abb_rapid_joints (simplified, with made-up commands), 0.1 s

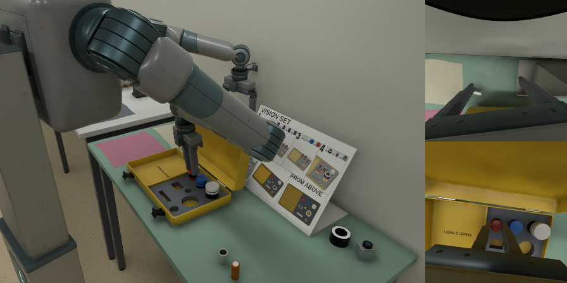R joints 49 18 -89 111 -137 94 -77, 430 -10 68, 11 -3 -99, -19 -98 1, 32. L joints 78 8 -95 58 83 -78 52, 722 29 176, 0 0 -100, 0 -100 0, 128. Torso joints 912. Base. Camera -258 -808 743, 62 63 -47, 71 -70 1
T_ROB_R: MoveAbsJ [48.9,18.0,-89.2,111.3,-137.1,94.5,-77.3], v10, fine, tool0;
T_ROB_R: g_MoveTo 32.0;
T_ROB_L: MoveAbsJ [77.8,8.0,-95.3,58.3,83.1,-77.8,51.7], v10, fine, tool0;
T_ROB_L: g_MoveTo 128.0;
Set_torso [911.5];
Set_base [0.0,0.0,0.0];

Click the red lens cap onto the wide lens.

T_ROB_R: MoveAbsJ [48.7,18.4,-89.1,110.8,-136.8,93.5,-78.0], v20, fine, tool0;
T_ROB_R: g_MoveTo 0.2;
